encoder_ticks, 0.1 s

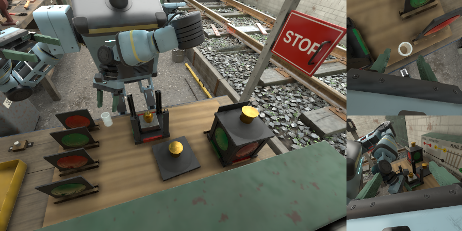R joints 32 51 44 141 -54 72 -16, 312 -256 352, 37 92 -15, 93 -37 5, 110. L joints 134 -7 -104 118 -114 67 94, 337 -144 99, 37 -32 -87, -64 -77 1, 62. Torso joints 396. Base. Camera 883 -55 578, -63 25 -73, 34 94 3
2417,2625,2552,3658,1439,2866,1862,110,3569,1971,860,3385,748,2806,3116,62,396,0,0,2048

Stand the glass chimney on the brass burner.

2417,2624,2552,3658,1439,2866,1862,110,3562,1967,854,3377,742,2803,3114,62,396,0,0,2048
